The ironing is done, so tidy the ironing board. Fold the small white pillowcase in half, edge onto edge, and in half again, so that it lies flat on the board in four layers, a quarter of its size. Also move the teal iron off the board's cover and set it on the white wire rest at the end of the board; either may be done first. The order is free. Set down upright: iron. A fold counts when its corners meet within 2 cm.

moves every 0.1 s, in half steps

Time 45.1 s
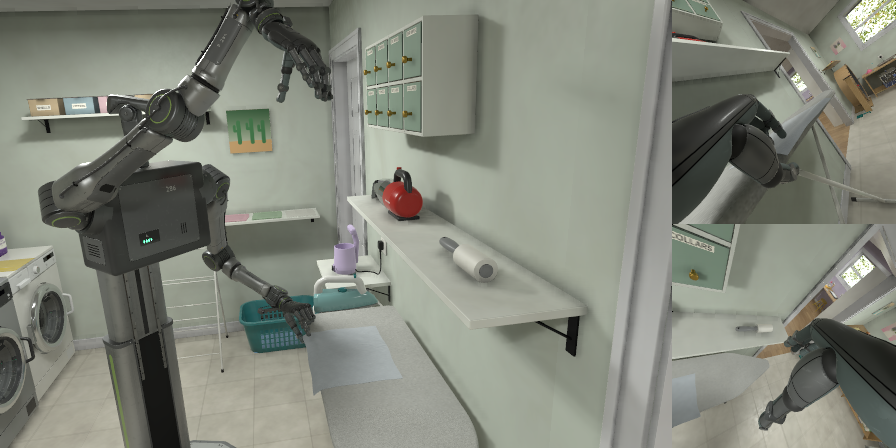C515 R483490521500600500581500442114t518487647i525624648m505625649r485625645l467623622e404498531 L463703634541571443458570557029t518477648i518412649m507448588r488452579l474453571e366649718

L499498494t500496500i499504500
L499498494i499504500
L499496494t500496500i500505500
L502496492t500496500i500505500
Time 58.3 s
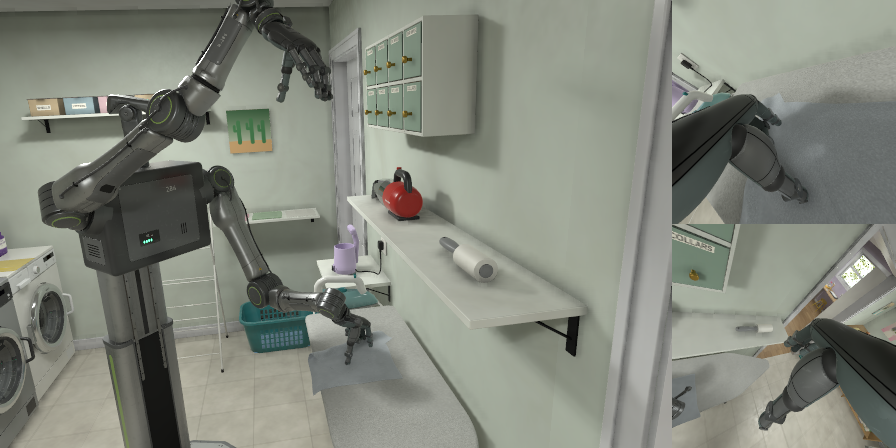C515 R483490522500600500581500442114t518487647i525624648m505625649r485625645l467623622e404498531 L513699595500600500437500422079t517510647i517378648m507448588r488452578l474453571e430654630

L499502465500518500500
L498502457500522500500t502500500
L497502453500524500500t502499500i501501500
L493502452500524500500t503497500
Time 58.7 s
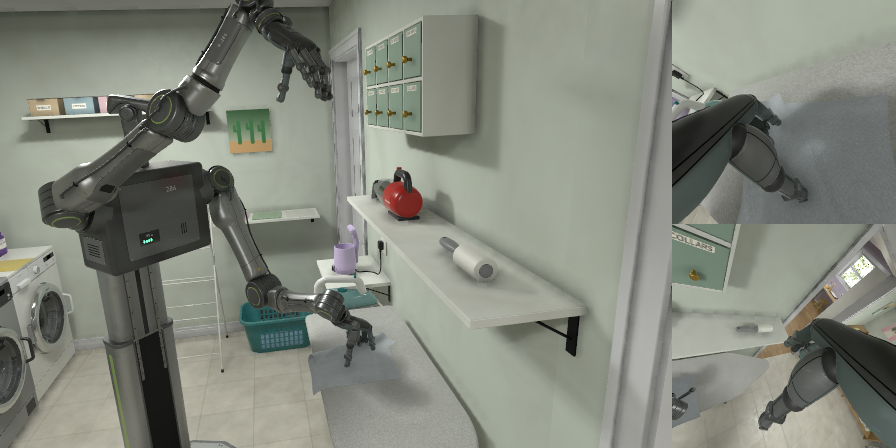C515 R483490522500600500581500442114t518487647i525624648m505625649r485625645l467623622e404498531 L513699590500600500430500428078t517509647i517378648m507448588r488452578l474453571e429654628

L493502452500526500500
L491502453500526500500
L489502453500526500500t502500501
L487502453498526500500i501497499
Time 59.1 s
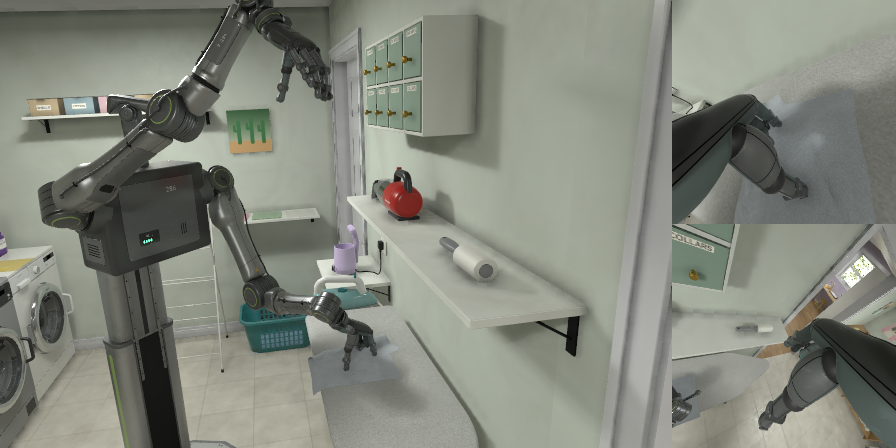C515 R483490521500600500581500442114t518487647i525624648m505625649r485625645l467623622e404498531 L513699582500600501421500439073t519505648i517382649m507448588r488452578l474453571e427653624

L487502453498526500500i502496499
L485504452498526500500i501495499
L483504454500526500500i501494498
L481502453500526500500
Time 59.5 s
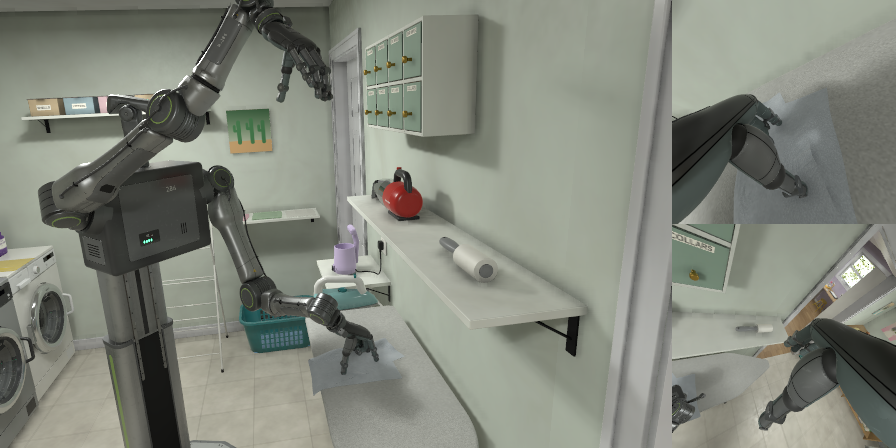C515 R483490522500600500581500442114t518487647i525624648m505625649r485625645l467623622e404498531 L511699575500600500413500451074t518504649i519378648m507448588r488452578l474453571e425653622

L481502453500526500500i500499500
L478502455500524500500i499501500
L476502457500524498500i499502501
L474502456500524498500
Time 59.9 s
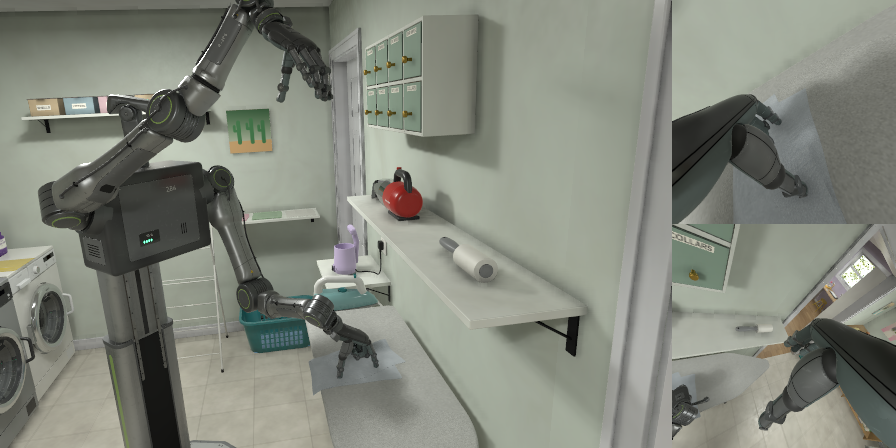C515 R484490521500600500581500442114t518487647i525624648m505625649r485625645l467623622e404498531 L509699569499600500408499461074t518504649i518377648m507448588r488452578l474453571e422653619

L474502458500526498500
L474504458500526498500
L473504460500526500500i500501500
L476504467500520500500
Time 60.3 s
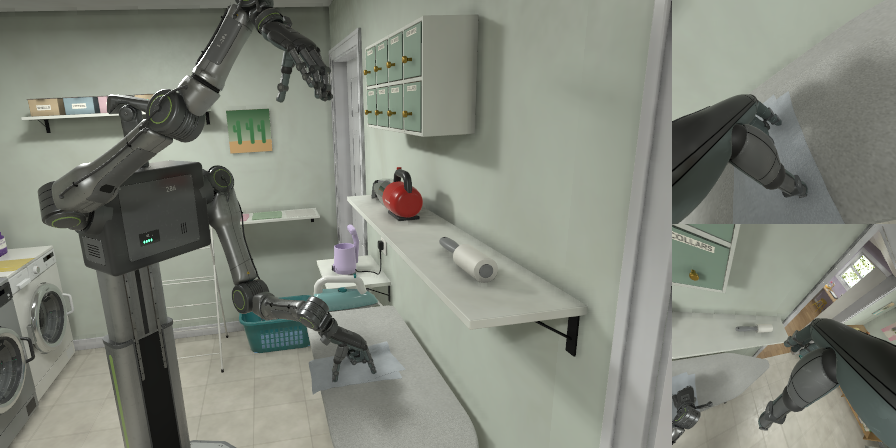C515 R483490521500600500581500442114t518487647i525624648m505625649r485625645l467623622e404498531 L506699563499600500403499474074t518504649i518378648m507448588r488452578l474453571e419654617

L478504475500516498500
hold
hold
hold
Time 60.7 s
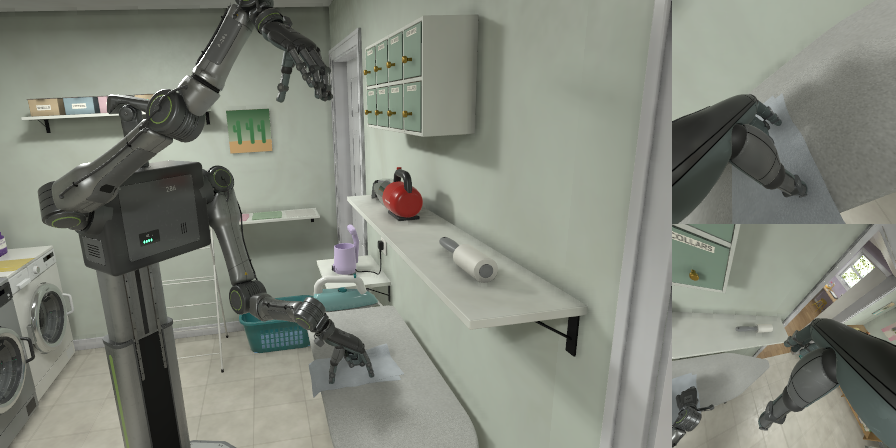C515 R483490521500600500581500442114t518487647i525624648m505625649r485625645l467623622e404498531 L504699559499600501402500482073t518504649i518379648m507448588r488452578l474453571e417654616

hold
hold
L494504499t503502499
hold
hold
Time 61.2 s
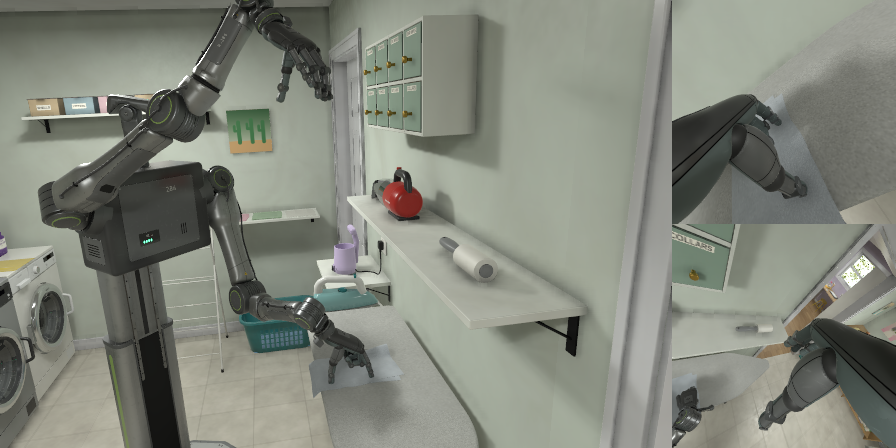C515 R483490521500600500581500442114t518487647i525624648m505625649r485625645l467623622e404498531 L504699559499600500401500483073t518504648i518378648m507448588r488452578l474453571e417654616

hold
Lt503502500
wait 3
Li500501500
hold
Li500503501
Li500504501
Li500506502
L494502499500500500500i500506502
Li501506502
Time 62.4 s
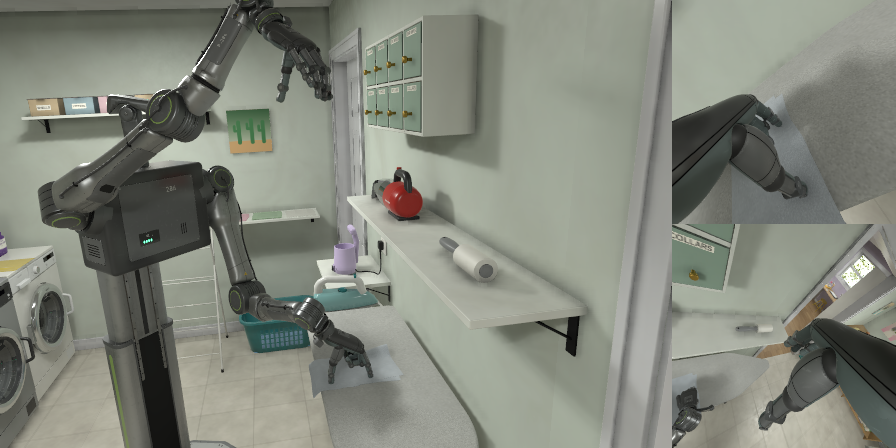C515 R483490521500600500581500442114t518487647i525624648m505625649r485625645l467623622e404498531 L504699559500600500401500483072t519504648i518381649m507448588r488452578l474453571e417654616

Li501507501
hold
hold
hold
Lt501501500i501505501
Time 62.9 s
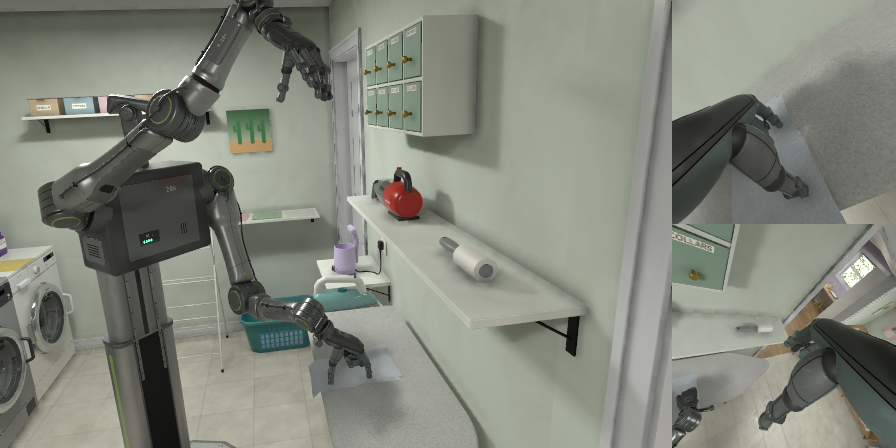C515 R483490521500600500581500442114t518487647i525624648m505625649r485625645l467623622e404498531 L504699559500600500401500483071t520505648i518385650m507448588r488452578l474453571e416654616

Lt500501500i500506502
hold
L496504499i501507502
Li501506501
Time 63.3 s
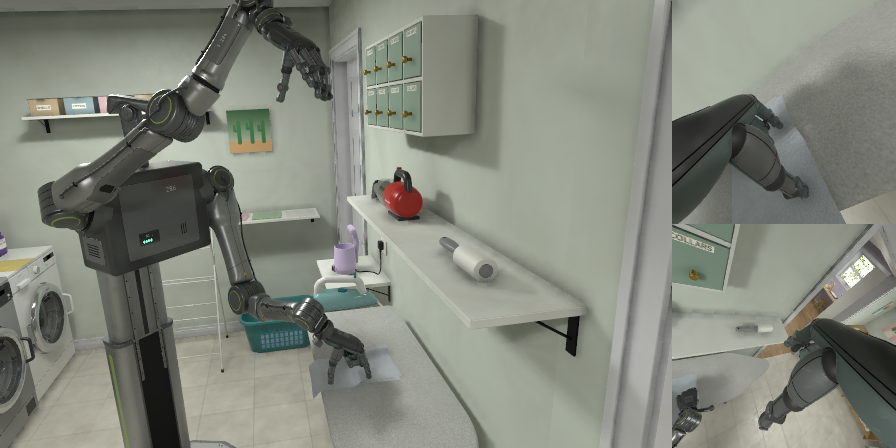C515 R483490521500600500581500442114t518487647i525624648m505625649r485625645l467623622e404498531 L504699559501600500401501483071t520506648i518387651m507448588r488452578l474453571e416654616

Lt499500500
Li501504501
hold
L494504501500500502500t499499500
Li501503500
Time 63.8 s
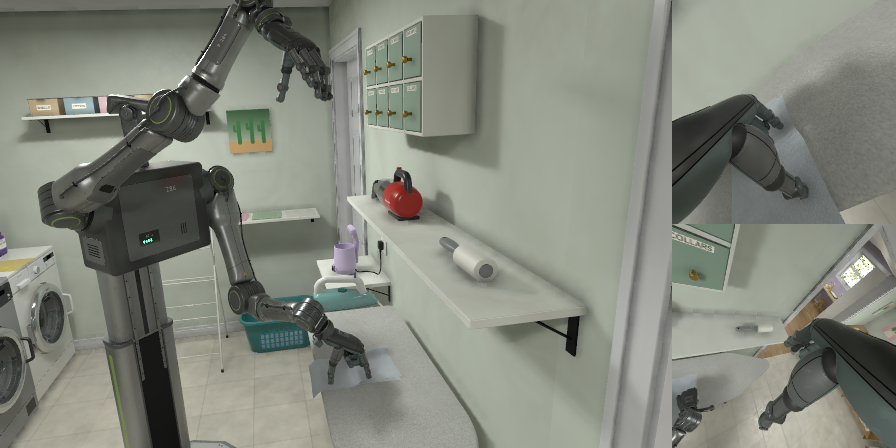C515 R483490521500600500581500442114t518487647i525624648m505625649r485625645l467623622e404498531 L504699559501600500402501483071t519506648i518387651m507448588r488452578l474453571e416654616

Lt499500500i501502500
Li501501500
Li500501500
Lt498500500
Li500502501
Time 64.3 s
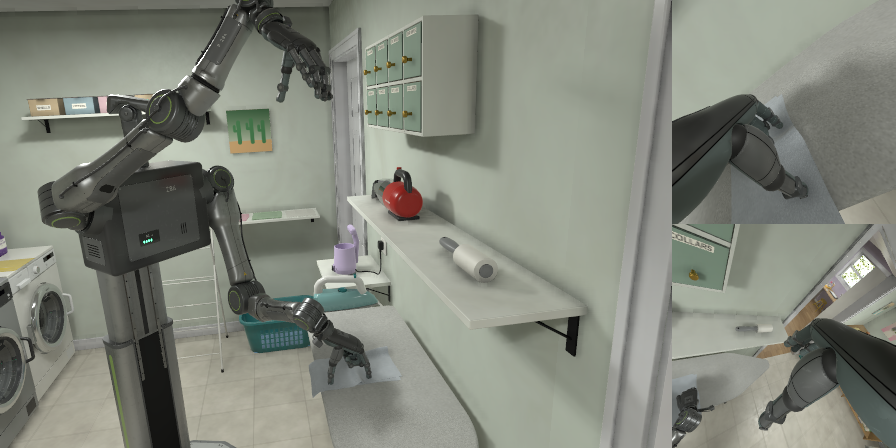C515 R483490521500600500581500442114t518487647i525624648m505625649r485625645l467623622e404498531 L504699559501600500402501483071t519505648i518386650m507448588r488452578l474453571e416654616

hold
Li501503501
Li501502500
Li501500500
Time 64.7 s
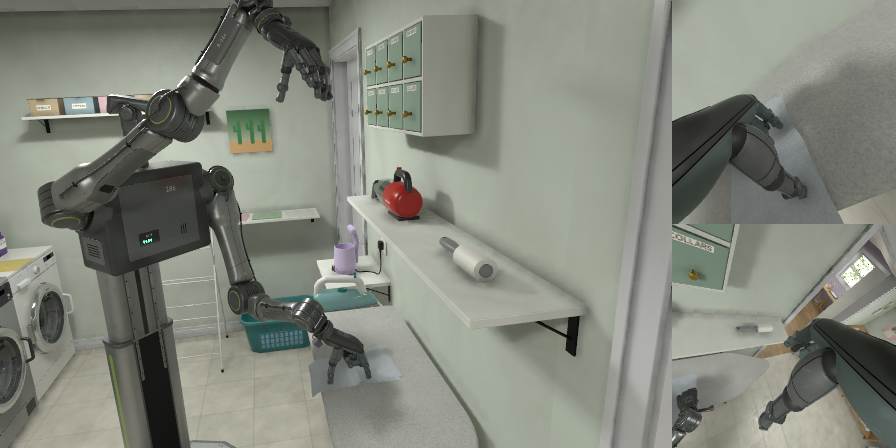C515 R483490521500600500581500442114t518487647i525624648m505625649r485625645l467623622e404498531 L504699559501600500402501483071t518505648i518386650m507448588r488452578l474453571e416654616

Li501500500
Li501500500
Lt500500499i501499500
L498504502
